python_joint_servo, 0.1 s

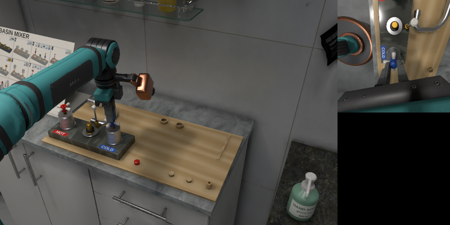R joints 8 -12 108 0 84 81, 529 -62 143, 0 0 -100, 100 2 0, 18. Base. Camera -285 -425 779, 80 17 -58, 20 -98 -1
arm.servo_j([0.132, -0.211, 1.888, 0.000, 1.459, 1.415])
arm.gripper.move(0.018)
base.move(0.000, 0.000, 0.000)

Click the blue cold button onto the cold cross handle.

arm.servo_j([0.133, -0.210, 1.912, 0.000, 1.433, 1.414])
arm.gripper.move(0.000)
